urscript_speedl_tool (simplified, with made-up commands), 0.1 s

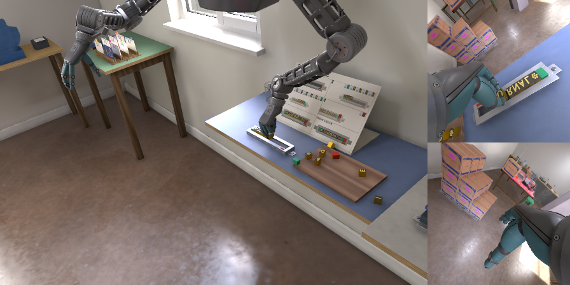R -544 461 1184, 0 100 0, -69 0 -72, 96, tips 15 -12 123, 21 106 124, 4 106 125, -13 107 122. L 136 846 1276, 14 98 10, 80 -18 58, 9, tips 16 -30 124, 15 -64 125, 7 -44 63, -11 -43 56. Base. Camera 891, -8 56 83, 99 14 0

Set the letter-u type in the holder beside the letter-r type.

right: speedl(in_tool([0.000, 0.000, 0.000, 0.00, 0.00, 0.00]), a=5)
right: rq_move(0)
right: set_thumb([0.000, 0.000, 0.000])
right: set_index([0.000, 0.000, 0.000])
right: set_middle([0.000, 0.000, 0.000])
right: set_ring([0.000, 0.000, 0.000])
left: speedl(in_tool([0.009, 0.001, 0.020, 0.00, 0.00, 0.00]), a=5)
left: rq_move(255)
left: set_thumb([0.000, 0.000, 0.000])
left: set_index([0.000, 0.000, 0.000])
left: set_middle([0.000, 0.000, 0.000])
left: set_ring([0.000, 0.000, 0.000])
set_base([0.000, 0.000, 0.00])
